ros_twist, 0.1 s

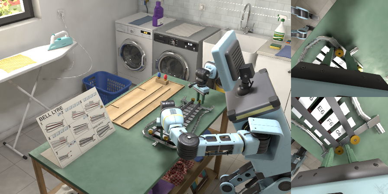R 323 -369 64, -1 1 -100, 63 -78 -1, 37. L 512 67 65, 1 0 -100, 99 12 1, 37. Base. Camera 408 1421 1145, 14 -85 -51, -99 -16 0

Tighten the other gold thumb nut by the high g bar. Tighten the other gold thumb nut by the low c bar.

right_twist: {linear: {x: 0.000, y: 0.000, z: 0.000}, angular: {x: 0.00, y: 0.00, z: -1.00}}
right_gripper: {position: 0.037}
left_twist: {linear: {x: 0.000, y: 0.000, z: 0.000}, angular: {x: 0.00, y: 0.00, z: -1.00}}
left_gripper: {position: 0.037}
cmd_vel: {linear: {x: 0.000, y: 0.000}, angular: {z: 0.00}}
